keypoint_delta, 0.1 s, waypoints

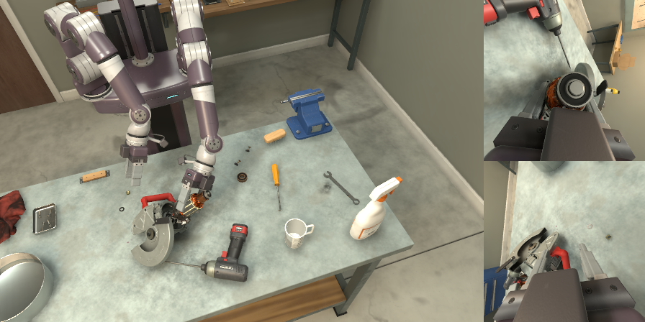R -395 939 681, -23 80 -55, -55 36 75, 56. L -205 981 590, -36 62 -70, -57 -74 -36, 62. Base. Camera 2007, -3 78 62, 100 3 0

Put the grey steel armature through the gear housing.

R500500499500502500499501500 L504500494498507508486493500 B500500500
